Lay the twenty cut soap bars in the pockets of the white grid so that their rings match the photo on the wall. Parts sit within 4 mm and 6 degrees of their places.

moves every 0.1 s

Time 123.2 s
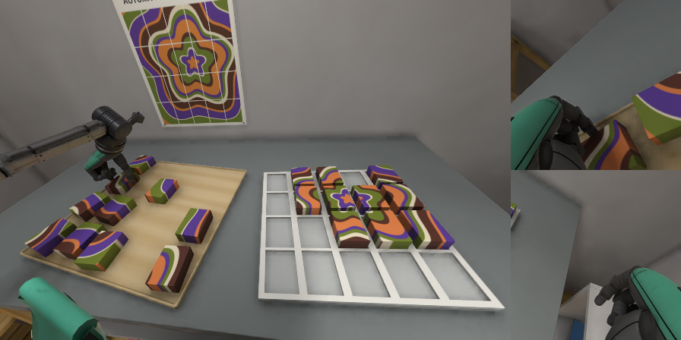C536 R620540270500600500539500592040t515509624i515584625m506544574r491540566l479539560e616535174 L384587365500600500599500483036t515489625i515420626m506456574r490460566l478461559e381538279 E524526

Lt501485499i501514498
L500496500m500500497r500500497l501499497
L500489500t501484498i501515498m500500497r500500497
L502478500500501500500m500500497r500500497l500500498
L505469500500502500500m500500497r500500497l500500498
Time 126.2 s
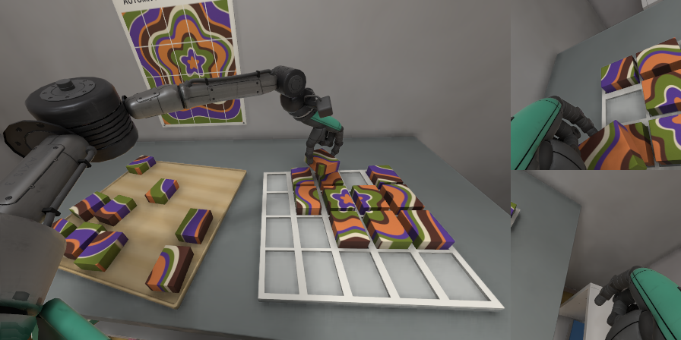C536 R620541270500600500539500592040t515509624i515584625m506544574r491540566l479539560e615535174 L540571353498600500404498471034t515488624i515422626m506455562r490457556l478458551e440523314 E524526

L558507497500528498500e567519500
L546510497500522499500
L532512498500515499500
L518510499501509499500
L507505500
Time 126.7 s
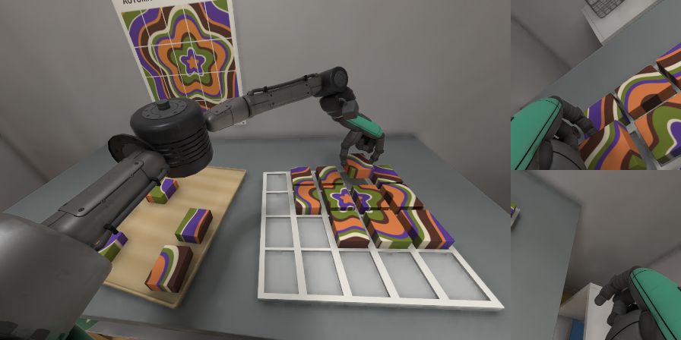C536 R620540270500600500539500592040t515509624i515584625m506544574r491540566l479539560e615535174 L561576352499600500400500506034t515488624i515422626m506455562r490457556l478458551e466531312 E524526

hold
hold
hold
L501505499
L501511499500499500500
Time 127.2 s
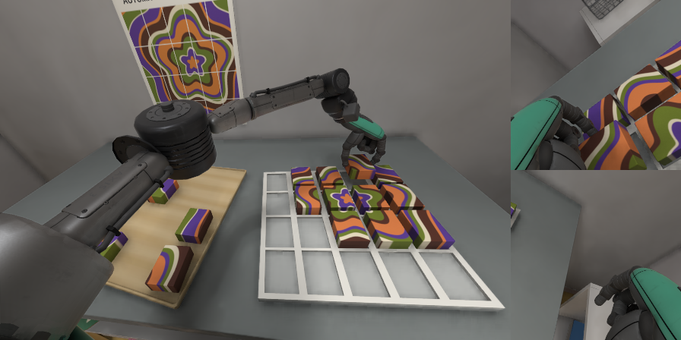C536 R620540270500600500539500592040t515509624i515584625m506544574r491540566l479539560e615535174 L562577352500600500400500507034t515488624i515422626m506455562r490457556l478458551e467532312 E524526

L501516499
L500516500500499500500
L500515499
L499512499
L499508500
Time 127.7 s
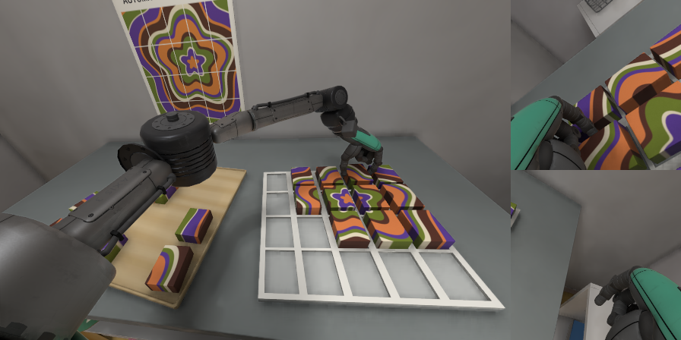C536 R620540270500600500539500592040t515509624i515584625m506544574r491540566l479539560e615535174 L562585351500600500400500506034t515488624i515422626m506455562r490457556l478458551e466536312 E524526

L500505500
hold
L500501499
hold
hold
Lt501491499i500509499
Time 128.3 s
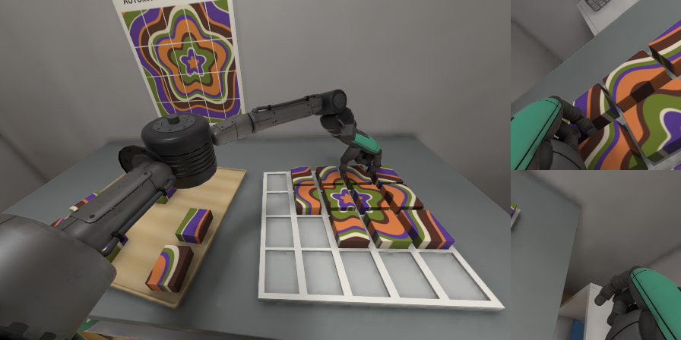C536 R620540270500600500539500592040t515509624i515584625m506544574r491540566l479539560e615535174 L562586352500600500400500506034t515488624i515422626m506455562r490457556l478458551e466537312 E524526

L500502500t500497500i500503500
Lt500501500i500499500
Lt500501500
Lt500502500i500498500
Lt500502500i500498500
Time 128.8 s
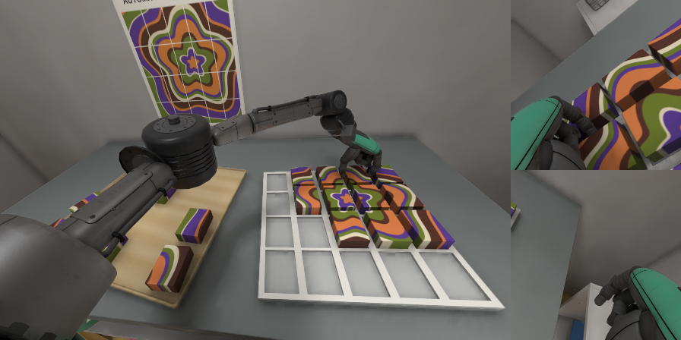C536 R620540270500600500539500592040t515509624i515584625m506544574r491540566l479539560e615535174 L562587352500600500400500506037t514490624i515420626m506455562r490457556l478458551e466537312 E524526

Lt500503500i500497500
hold
L500498500
L500491500i501497500
L499483500
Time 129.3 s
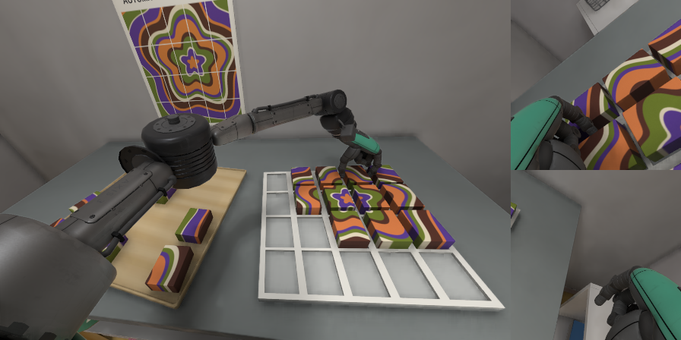C536 R620540270500600500539500592040t515509624i515584625m506544574r491540566l479539560e615535174 L562586352500600500400500506040t514492624i515418626m506455562r490457556l478458551e466536312 E524526

L493476501500497500500t501500500i500498500m500501502r500501501l500501501e489484501
L483473503500492500500t500498500m500501506r500501502l501503503
L468477507500485500500i499500500m500502507r500502506l501503504
L454485510500479500500t500498500m500501507r500501504l501501505
L443492512500474500500i500501500m500500506r500503504l500500504e439480502
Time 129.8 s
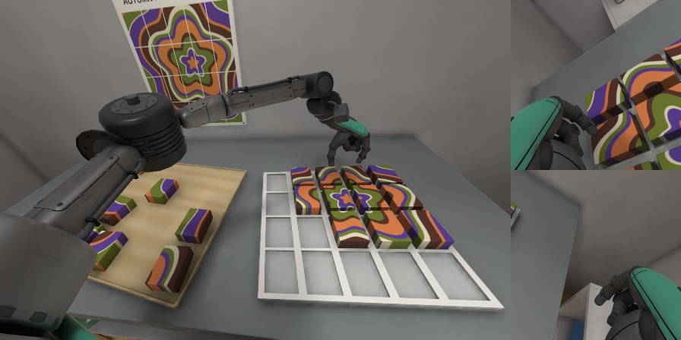C536 R620541270500600500539500592040t515509624i515584625m506544574r491540566l479539560e615535174 L550576354500600501401500487039t515491624i515416626m506457570r490459560l478461555e451528315 E524526

L437496513500471500500r500501505l500500502e438480496
L434499513499469500500l500500502e439483490
L434500513499469500500r500499503e446486487
L435499513499469500500m500500501l501500502
L435499514499469501500
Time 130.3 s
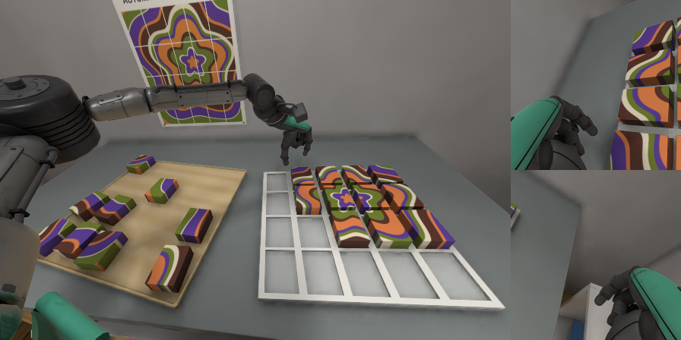C536 R620540270500600500539500592040t515509624i515584625m506544574r491540566l479539560e616535174 L518574361501600500421501439038t515490624i515417626m506457574r490460565l478461558e421520309 E524526

L434500514499469501500
L433500515500469501500e462503481
L433500515500469501500e465503480
L434500515500469501500e470505481
L434500514500469501500e475507483
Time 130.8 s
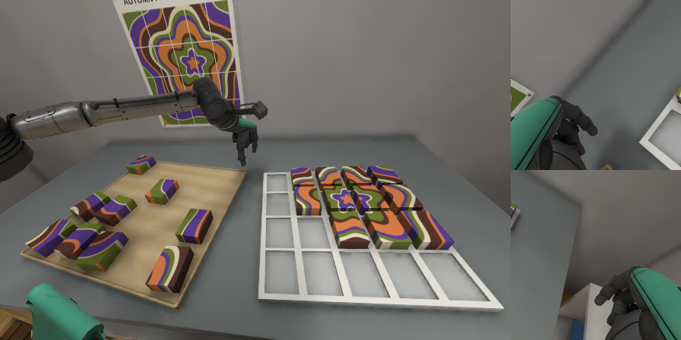C536 R620541270500600500539500592040t515509624i515584625m506544574r491540566l479539560e616535174 L484575369501600500464501407038t515490624i515417626m506457574r490460566l479461559e402522300 E524526

L433501515499469501500e478509484
L433499516499469501500e481508485
L432500516499468502500e484509487
L433499515500468502500e488506489
L433499515500468502500
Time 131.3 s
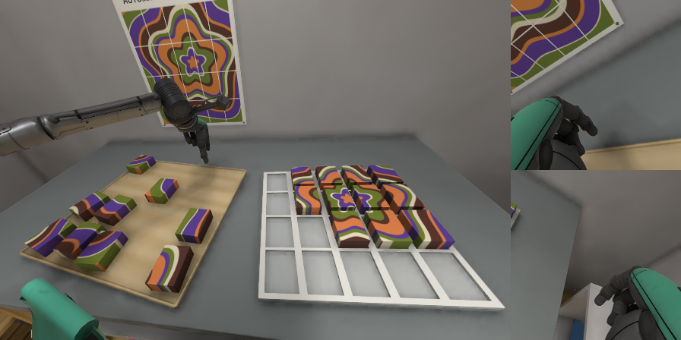C536 R620540270500600500539500592040t515509624i515584625m506544574r491540566l479539560e616535174 L450575376501600500518500402038t515490624i515417626m506457574r490460566l479461559e392527292 E524526

L433499515500469501500
L432500515499469501500
L432500515499468501500
L432500515499468501500
L433500515500469501500e507495506
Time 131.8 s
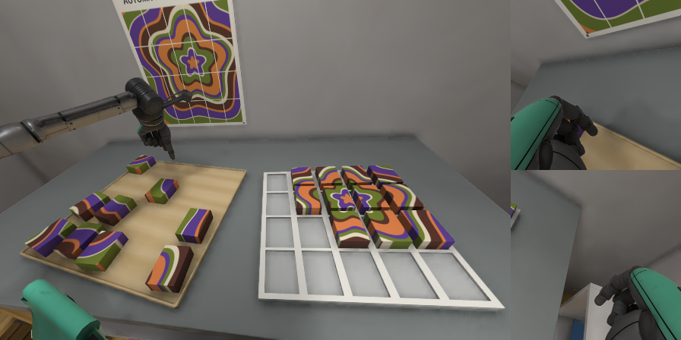C536 R620540270500600500539500592040t515509624i515584625m506544574r491540566l479539560e616535174 L417575384501600500567499425038t515490624i515417626m506457574r490460566l479461559e390529290 E524526

L435502515500470501500
L441504513500472501500
L450508511499476501500
L464510509499483501500
L476511506500489501500
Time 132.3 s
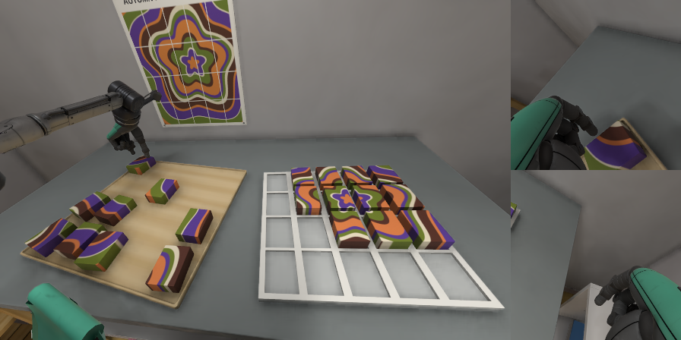C536 R620541270500600500539500592040t515509624i515584625m506544574r491540566l479539560e616535174 L389578390501600500592499461038t515490624i515417626m506457574r490460566l479461559e395528295 E524526

L488507503500494501500
hold
L500499500
hold
L500501499t500503500i500496500
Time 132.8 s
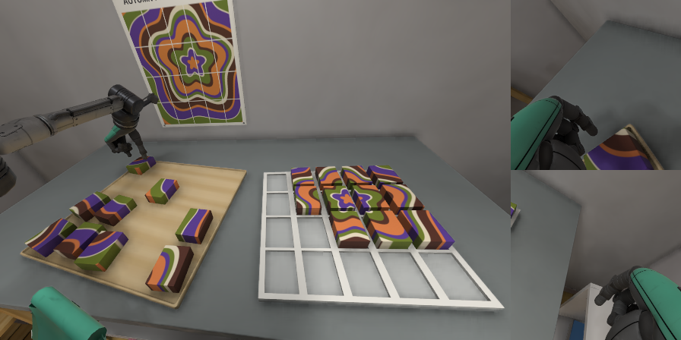C536 R620541270500600500539500592040t515509624i515584625m506544574r491540566l479539560e615535174 L386580390501600500594499466038t515490624i515417626m506457574r490460566l479461559e396528296 E524526

L501506499500499500500t500504500
L501511498
L501514499
L500513499
L500511500
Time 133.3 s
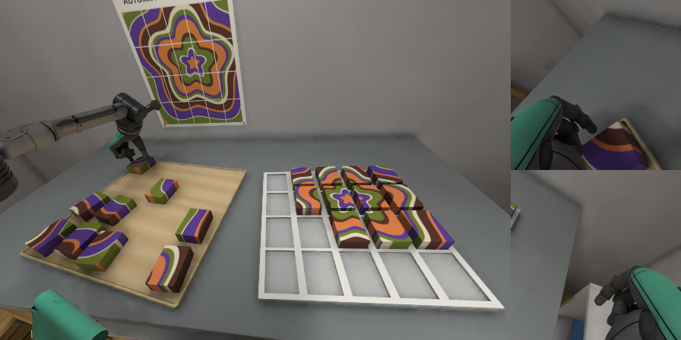C536 R620541270500600500539500592040t515509624i515584625m506544574r491540566l479539560e616535174 L387586390500600500594499466044t515494624i515413626m506457574r490460566l479461559e396530296 E524526

L500508500
hold
hold
hold
Lt500495500i500504500
Li500510500
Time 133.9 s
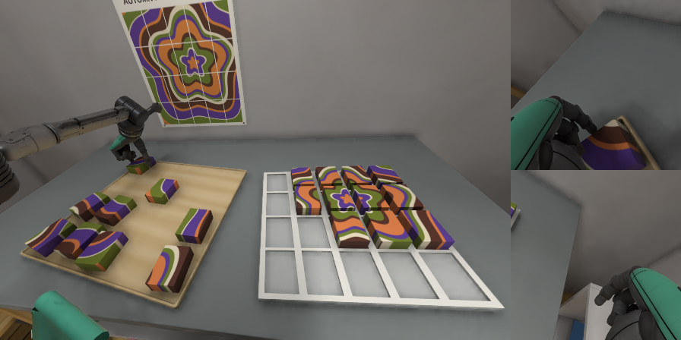C536 R620540270500600500539500592040t515509624i515584625m506544574r491540566l479539560e616535174 L387587390501600500594499466041t515491624i515415626m506457574r490460566l479461559e396530297 E524526

hold
Lt500496500i500504500
Lt500501500
Lt500495500i500506499m500500499
Lt501489499i501512498m500500497r500500497l500500498
Lt501485499i501515498
L500496499i501513498m500500497r500500497l501500497
L500489500t501484498i501515498m500500497r500500497
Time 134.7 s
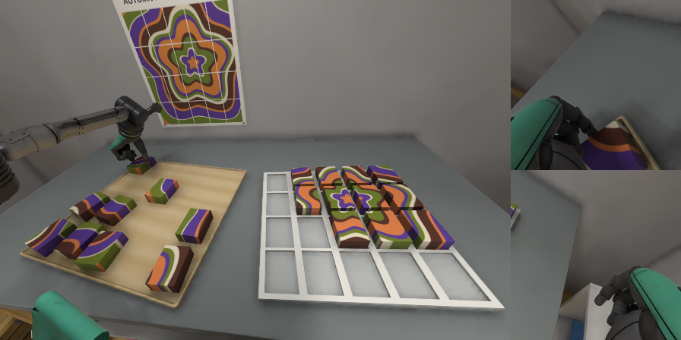C536 R620540270500600500539500592040t515509624i515584625m506544574r491540566l479539560e616535174 L387587390501600500594499466034t515488625i515422625m506457571r490460563l479461557e396530296 E524526

L501480500m500500497l501499498
L503470499500502500500m500500497r500500497l500500498
L512468496500508500500t501486499m500500497l500500498
L526472493500518500500i502515498m500500497r500499497l500500498
L540480489500527500500t500488499i502514498m500500497l500499498
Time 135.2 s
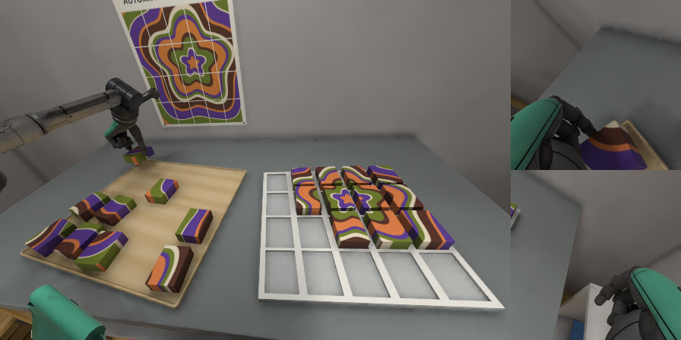C536 R620540270500600500539500592040t515509624i515584625m506544574r491540566l479539560e616535174 L392575389501600500590499456034t515488625i515422625m506456566r490460559l479460554e393528293 E524526

L549488486500533500500i502513498m500500497r500499498l500499498
L553494484500536500500m500499498r500499498
L555498484500538499500m500499498l500499499
L555499484500538499500
L555500484500538499500t501486498m500499499r499499499l500499499
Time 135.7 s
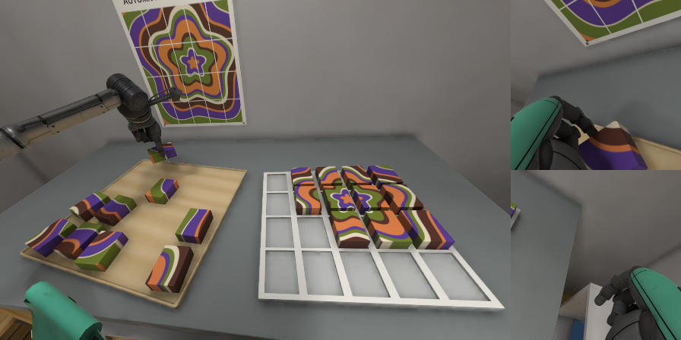C536 R620540270500600500539500592040t515509624i515584625m506544574r491540566l479539560e616535174 L418571381500600500547500412034t515488625i516422625m506455563r490458557l478459551e386532285 E524526

L555500484500538499500
L556500484500538499500
L556500484499538499500
L555500484499538499500e504495506
L555500485500538499500e506492508
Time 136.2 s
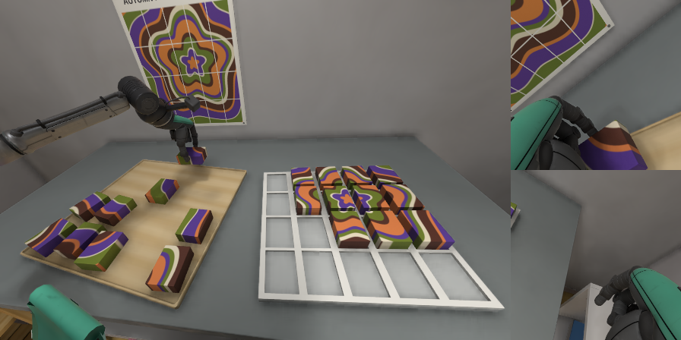C536 R620541270500600500539500592040t515509624i515584625m506544574r491540566l479539560e616535174 L446572373499600500483500402035t515488624i516422625m506455562r490458556l478458551e385533285 E524526

Re499499499 L555499484500538499500e509490511
L556501484499538499500t501487499r500499500e514491515
L556500485499538499500e517491518
L556500485499538499500e521489521
L555499485500538499500e525489523
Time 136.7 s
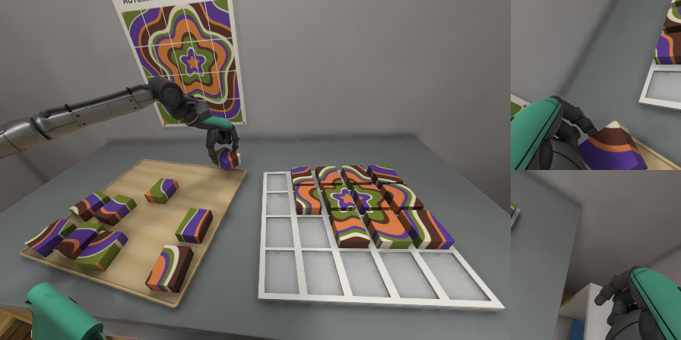C536 R620541270500600500539500592040t515509624i515584625m506544574r491540566l479539560e615535174 L473571365499600500426499433035t515488624i516422625m506455562r490457556l478458551e392528292 E524526

L555500484500538499500e530490525
L554501485499538498500e535493528
L551503486499535499500
L546506488499531499500
L536510490500524499500
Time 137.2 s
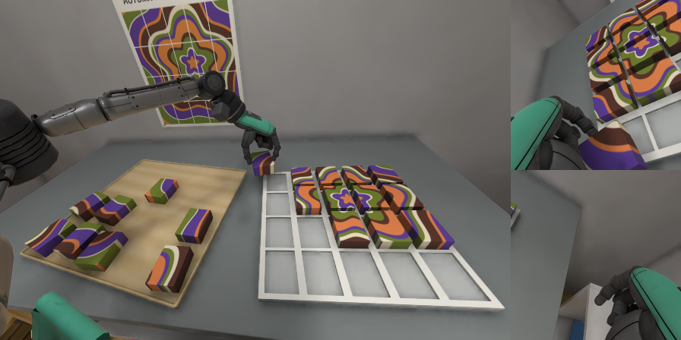C536 R620540270500600500539500592040t515509624i515584625m506544574r491540566l479539560e615535174 L500573357499600500401499489035t515488624i516422625m506455562r490457556l478458551e410525305 E524526

L525512493500517499500
L514510496500510499500
L506505498
hold
L500499499500500500500
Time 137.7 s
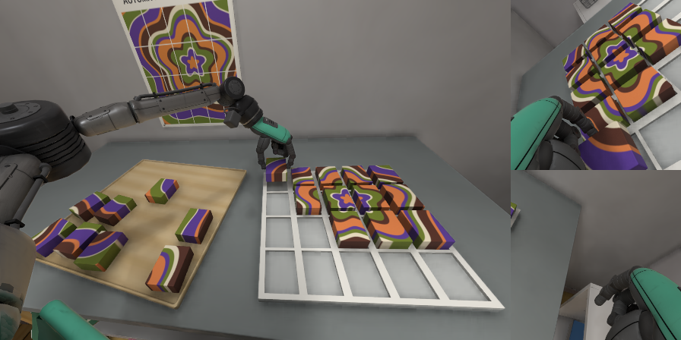C536 R620540270500600500539500592040t515509624i515584625m506544574r491540566l479539560e616535174 L507577355500600500400500507035t515488624i516422625m506455562r490457556l478458551e416527309 E524526

hold
L500503500
L500508501
L501513501
L501516500
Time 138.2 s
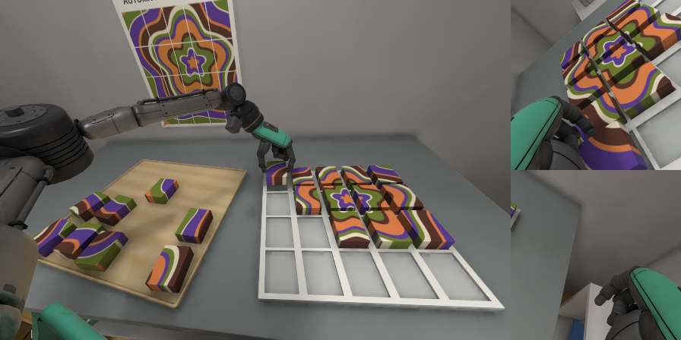C536 R620540270500600500539500592040t515509624i515584625m506544574r491540566l479539560e616535174 L507581356500600500400500507035t515488624i516422625m506455562r490457556l478458551e417528309 E524526

L500515500e501503501
L499513499e500500500
L500509500e500501500
L500507499
L500505500
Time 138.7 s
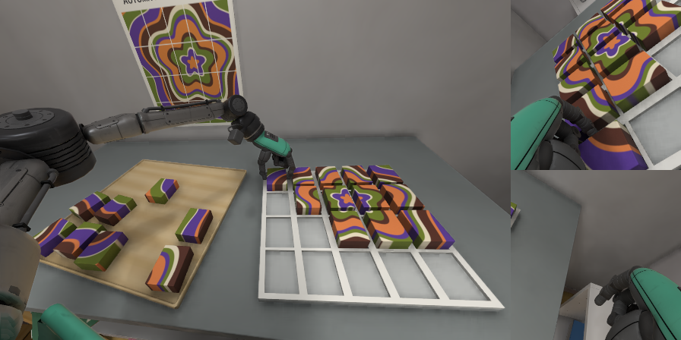C536 R620540270500600500539500592040t515509624i515584625m506544574r491540566l479539560e615535174 L507587356500600500400500507035t515488624i516422625m506455562r490457556l478458551e417530310 E524526

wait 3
Lt501490499i500510499
Lt500497500i500503500
Lt500501500i500499500
Lt500501500i500499500
Lt500502500i500498500
Lt500502500i500498500
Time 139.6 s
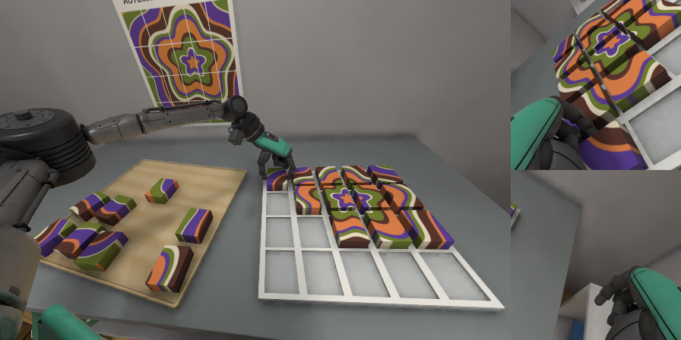C536 R620540270500600500539500592040t515509624i515584625m506544574r491540566l479539560e615535174 L507587356500600500400500507038t515491624i515420625m506455562r490457556l478458551e417530310 E524526

Lt500502500i500498500
Lt500501500
L500498500t500499500
L500493500t500499500
L500485500i500498500m500501502r500501502l500501501
L499476500t500499500m500502507r500503503l500502504
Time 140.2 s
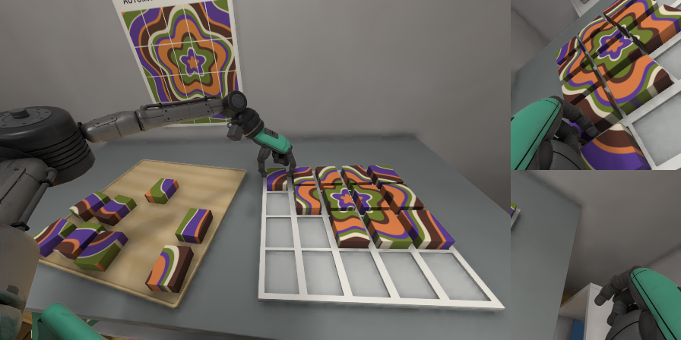C536 R620540270500600500539500592040t515509624i515584625m506544574r491540566l479539560e615535174 L507583356500600500400500507039t515491624i515418625m506455564r490458557l478459551e417529309 E524526

L498469500500499500500m500502507r500502506l501503504
L495462501500495500500m500501507r500500505l501501505e496485496
L489459503500490500500m500500505r500500503e489484492
L477464506500482500500m500499504r500500502l500500503e479486488
L467476509500474500500r500500502e471491482
